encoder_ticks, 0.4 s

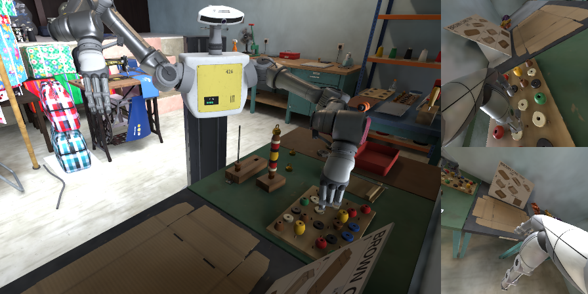R joints 30 147 -46 117 -33 34 162, 423 -473 1079, 0 0 -100, 100 0 0, 104, tips 9 -10 133, 25 112 135, 7 113 135, -11 113 131. L joints 71 36 -57 77 74 -60 3, 790 72 842, 0 0 -100, -66 75 0, 21, tips 15 -25 122, 17 -76 123, 7 -47 81, -11 -43 71. Torso joints 584. Base. Camera 1236 -409 1305, -84 31 -44, 34 94 1
2387,3720,1522,3382,1675,2434,3896,104,9,-10,133,25,112,135,7,113,135,-11,113,131,2851,2459,1400,2929,2890,1369,2084,21,15,-25,122,17,-76,123,7,-47,81,-11,-43,71,584,0,0,2048

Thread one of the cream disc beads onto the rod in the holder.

2387,3720,1522,3381,1676,2434,3896,104,9,-10,133,25,112,135,7,113,135,-11,113,131,2831,2454,1378,2933,2874,1401,2093,20,15,-25,123,17,-77,123,7,-46,80,-11,-43,71,583,0,0,2048
